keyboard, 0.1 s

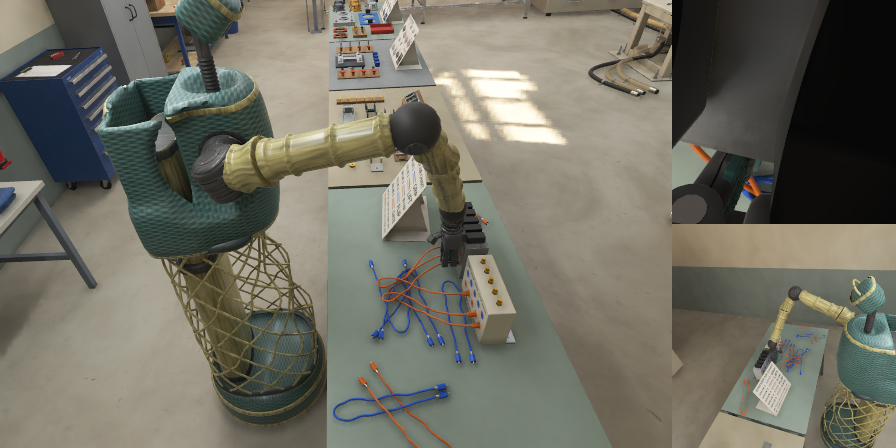R 347 1078 1051, 6 100 0, 1 0 -100, 15. Base. Camera 1141, -3 65 76, 100 5 0

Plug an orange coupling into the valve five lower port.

> d1 x15
